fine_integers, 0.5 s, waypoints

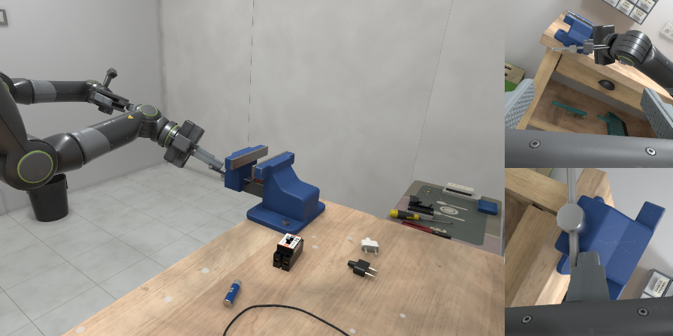R 575 -343 86, 38 -81 -45, 54 -20 82, 0. L 605 72 162, -5 -99 -12, -92 0 40, 110. Camera -7 -859 377, 76 54 -36, 59 -81 4
57546,-34255,8588,18500,8447,127,0,60546,7154,16225,14460,-9976,8157,11000

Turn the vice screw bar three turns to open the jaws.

60835,-34169,377,18506,8395,-80,4,60350,7130,16217,14482,-9977,8174,11000
